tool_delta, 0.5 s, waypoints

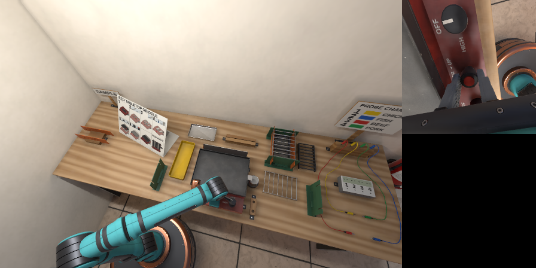R 10 1011 198, 0 100 0, -23 0 -97, 29. Base. Camera 1957, -6 86 52, 100 7 0

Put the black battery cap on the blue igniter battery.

R500500513500500500490
